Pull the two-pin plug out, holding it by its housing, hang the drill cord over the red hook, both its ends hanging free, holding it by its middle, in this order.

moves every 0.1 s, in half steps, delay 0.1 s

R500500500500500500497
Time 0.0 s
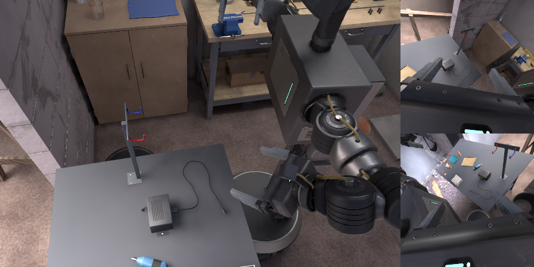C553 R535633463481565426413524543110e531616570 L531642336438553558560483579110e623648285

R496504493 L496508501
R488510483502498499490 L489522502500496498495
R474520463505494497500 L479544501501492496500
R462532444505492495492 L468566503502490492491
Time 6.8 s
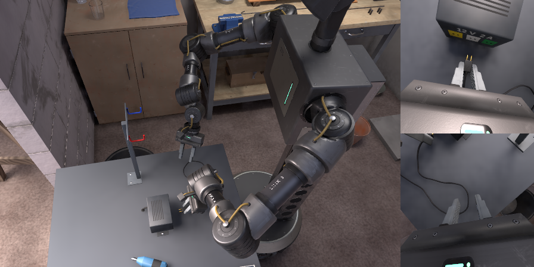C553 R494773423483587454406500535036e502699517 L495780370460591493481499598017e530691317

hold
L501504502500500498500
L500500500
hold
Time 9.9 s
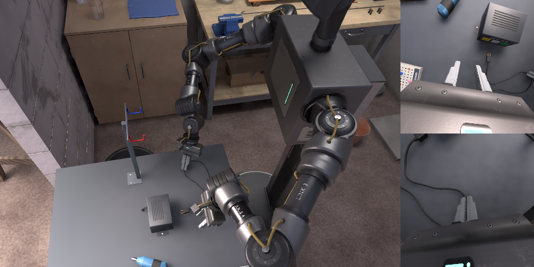C553 R493784418482587454406499535002e504705511 L509756350464593494481499598034e545672297

R485428476508492508500
R483408469509490513500
R481400467509490513500
R480394464511490513500
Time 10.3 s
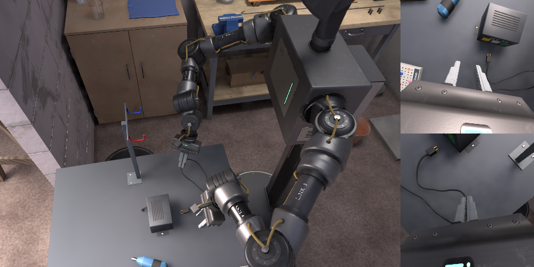C553 R490770414480588458405493530002e499696504 L509756350464593494481499598034e545672297

R479394466511490513500
R479392466511490513500
R480394464511490513500
R480394464511490513500e494390441
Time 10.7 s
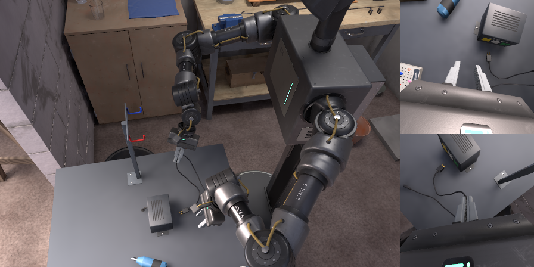C553 R486749407475589463404482522002e495679493 L509756350464593494481499598034e545672297

R479396466511488513500e501382443 Le500498500
R481400469511490513500e509378445
R483406469510490511500e516392452
R485420476508492508500e517416463
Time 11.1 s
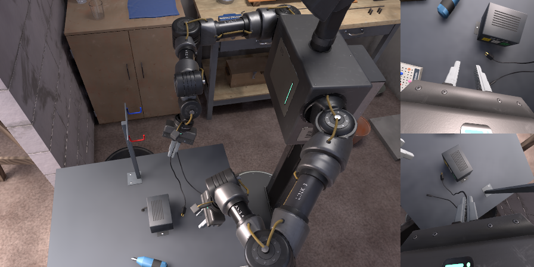C553 R481728400469589468405472513002e494656482 L509756350464593494481499598034e545672297

R490440483507494506500e516436475
R492456490504496507500e515446481
R493462494503496505500e513452487
R497464495503496505500
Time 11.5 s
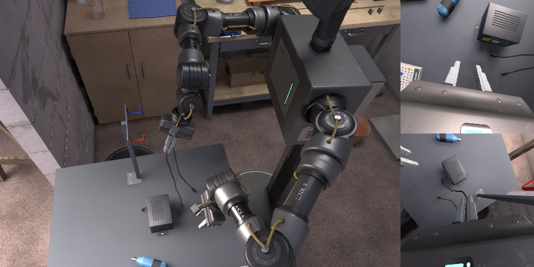C553 R479715396466589471406466507002e498641475 L509756350464593494481499598034e545672297

R497464495503496505500
R497464495503496505500
R497464497503498503500
R497456497505496505500
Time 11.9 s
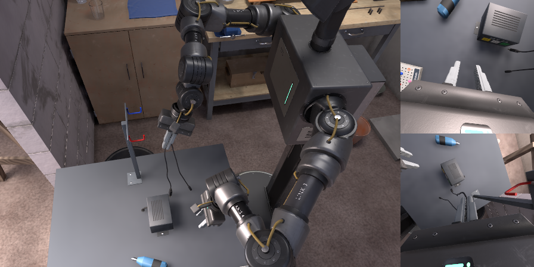C553 R478707395464589472407463504002e500635474 L509756350464593494481499598034e545672297

R497444497505494505500e521448491
R499430498506494508500e529430490
R499422498508494508500e533430489
R499434498506494508500e531440491
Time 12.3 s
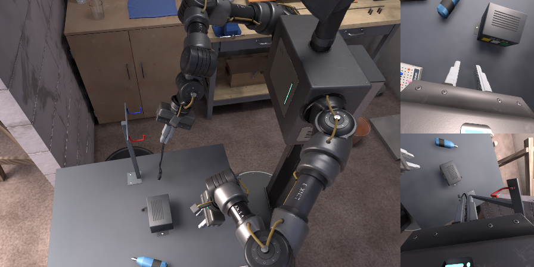C553 R477697394461588474408460500002e504625472 L509756350464593494481499598034e545672297

R499456498505496505500e528452494
R498478500e519468498
hold
hold
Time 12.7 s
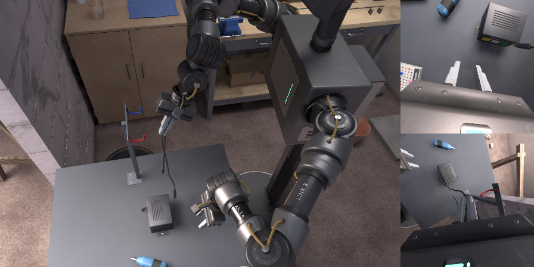C553 R477687394459588476410456495002e509615470 L509756350464593494481499598034e545672297

R500500502
hold
hold
hold
